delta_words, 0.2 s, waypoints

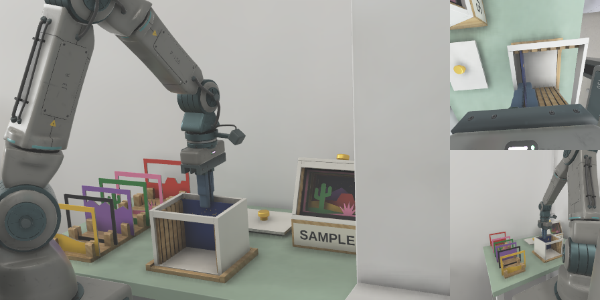R -67 438 1369, 0 100 0, -47 0 -89, 5. Base. Camera 1420, -2 23 97, 100 7 0

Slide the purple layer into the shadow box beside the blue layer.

R left 2 up 25 away 1 tipaway 0 open 2 B500500500
